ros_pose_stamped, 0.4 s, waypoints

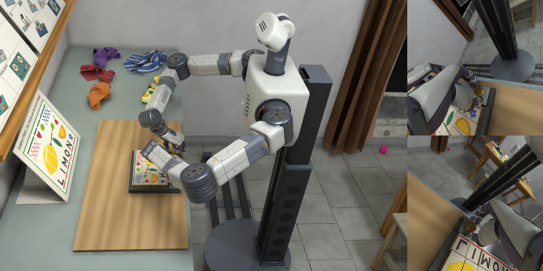R 395 -85 860, -1 0 -100, -100 -7 1, 25, tips 15 27 124, 24 67 126, 6 67 125, -10 42 58, -22 41 53. L 396 86 858, 0 0 -100, 75 66 0, 26, tips 15 -26 124, 23 -67 125, 7 -68 125, -10 -41 63, -22 -39 57. Base. Camera 471 1316 2029, -11 -79 -61, -99 8 7
right_pose: {position: {x: 0.3950, y: -0.0849, z: 0.8601}, orientation: {x: 0.732, y: -0.682, z: -0.004, w: 0.001}}
right_gripper: {position: 0.0252}
right_thumb: {thumb_x: 0.0153, thumb_y: 0.0268, thumb_z: 0.1240}
right_index: {index_x: 0.0236, index_y: 0.0672, index_z: 0.1256}
right_middle: {middle_x: 0.0060, middle_y: 0.0666, middle_z: 0.1248}
right_ring: {ring_x: -0.0103, ring_y: 0.0420, ring_z: 0.0578}
right_little: {little_x: -0.0218, little_y: 0.0409, little_z: 0.0528}
left_pose: {position: {x: 0.3960, y: 0.0855, z: 0.8581}, orientation: {x: -0.411, y: -0.912, z: -0.001, w: 0.003}}
left_gripper: {position: 0.0264}
left_thumb: {thumb_x: 0.0147, thumb_y: -0.0262, thumb_z: 0.1240}
left_index: {index_x: 0.0235, index_y: -0.0674, index_z: 0.1254}
left_middle: {middle_x: 0.0065, middle_y: -0.0678, middle_z: 0.1254}
left_ring: {ring_x: -0.0102, ring_y: -0.0411, ring_z: 0.0626}
left_little: {little_x: -0.0216, little_y: -0.0387, little_z: 0.0572}
base: {forward: 0.0000, left: 0.0000, turn_left: 0.000}

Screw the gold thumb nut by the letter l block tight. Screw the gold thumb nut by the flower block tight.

right_pose: {position: {x: 0.3944, y: -0.0852, z: 0.8594}, orientation: {x: 0.934, y: -0.358, z: -0.004, w: 0.000}}
right_gripper: {position: 0.0265}
right_thumb: {thumb_x: 0.0154, thumb_y: 0.0261, thumb_z: 0.1240}
right_index: {index_x: 0.0235, index_y: 0.0665, index_z: 0.1255}
right_middle: {middle_x: 0.0060, middle_y: 0.0678, middle_z: 0.1248}
right_ring: {ring_x: -0.0103, ring_y: 0.0404, ring_z: 0.0622}
right_little: {little_x: -0.0214, little_y: 0.0393, little_z: 0.0584}
left_pose: {position: {x: 0.3946, y: 0.0867, z: 0.8574}, orientation: {x: -0.045, y: -0.999, z: -0.004, w: 0.000}}
left_gripper: {position: 0.0265}
left_thumb: {thumb_x: 0.0140, thumb_y: -0.0263, thumb_z: 0.1240}
left_index: {index_x: 0.0243, index_y: -0.0674, index_z: 0.1254}
left_middle: {middle_x: 0.0066, middle_y: -0.0663, middle_z: 0.1252}
left_ring: {ring_x: -0.0102, ring_y: -0.0411, ring_z: 0.0646}
left_little: {little_x: -0.0212, little_y: -0.0386, little_z: 0.0581}
base: {forward: 0.0000, left: 0.0008, turn_left: 0.000}
